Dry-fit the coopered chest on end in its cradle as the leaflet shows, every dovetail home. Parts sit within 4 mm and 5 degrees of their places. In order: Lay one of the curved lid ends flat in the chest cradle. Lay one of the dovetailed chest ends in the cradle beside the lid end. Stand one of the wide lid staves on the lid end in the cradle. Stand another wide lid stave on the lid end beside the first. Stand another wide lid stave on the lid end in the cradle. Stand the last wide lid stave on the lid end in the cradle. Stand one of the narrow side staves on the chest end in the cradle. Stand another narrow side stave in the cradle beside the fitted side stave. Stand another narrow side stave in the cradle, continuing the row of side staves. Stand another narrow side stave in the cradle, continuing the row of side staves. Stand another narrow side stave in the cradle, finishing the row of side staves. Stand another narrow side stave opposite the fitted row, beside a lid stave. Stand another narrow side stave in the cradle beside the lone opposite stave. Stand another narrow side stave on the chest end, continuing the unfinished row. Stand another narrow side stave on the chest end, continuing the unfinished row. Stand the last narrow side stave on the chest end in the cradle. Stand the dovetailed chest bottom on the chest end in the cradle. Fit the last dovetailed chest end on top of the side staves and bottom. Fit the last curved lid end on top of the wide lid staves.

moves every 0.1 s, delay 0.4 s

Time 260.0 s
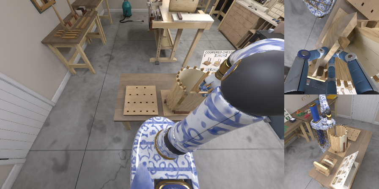C559 R593626328500600503500497600005t500481646i503504645m493504644e543531270 E500558

R499500504
R499500506
R499500508
R498500509
R498500508
R498500507
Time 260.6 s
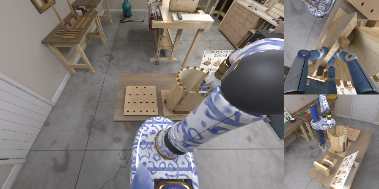C559 R593626329500600503500497600005t500481646i503504645m493504644e543531271 E500558

R499500506
R499500505
hold
R500500501
R500501500
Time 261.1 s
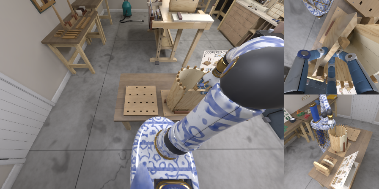C559 R593626333500600503500497600005t500481646i503504645m493504644e544532274 E500558

hold
hold
hold
R500499500
hold
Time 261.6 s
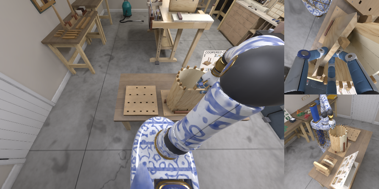C559 R592627334500600503500497600005t500481646i503504645m493504644e545532274 E500558

hold
R500500500
hold
R500500500
R500501500
R500502500
R500503500
